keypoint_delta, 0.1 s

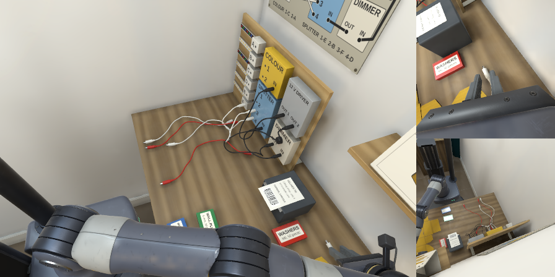R 370 682 189, -9 77 63, 99 0 14, 21. Base. Camera 719, 2 76 65, 100 -2 0

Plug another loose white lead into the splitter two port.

R500513508500500500500500500 B500500500
